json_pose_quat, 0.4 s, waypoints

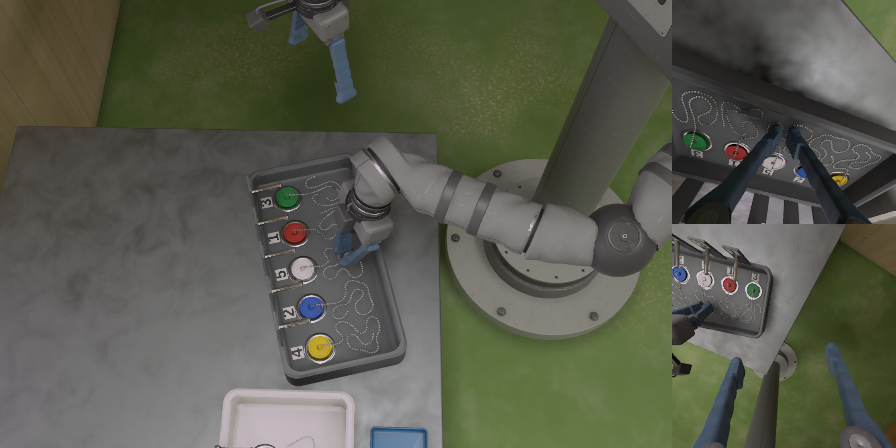R 568 -164 236, 0 0 -100, 8 -100 0, 124. L 657 65 39, 25 -2 -97, 9 100 0, 8. Camera 905 540 1278, -19 -39 -90, -87 49 -3
{"right": {"position": [0.568, -0.164, 0.236], "rotation": [0.000, -0.999, -0.042, -0.001], "gripper": 0.124}, "left": {"position": [0.657, 0.065, 0.039], "rotation": [0.126, 0.046, 0.991, -0.006], "gripper": 0.008}}

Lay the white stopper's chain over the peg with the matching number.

{"right": {"position": [0.569, -0.164, 0.236]}, "left": {"position": [0.657, 0.066, 0.020], "rotation": [0.122, 0.046, 0.991, -0.006], "gripper": 0.003}}
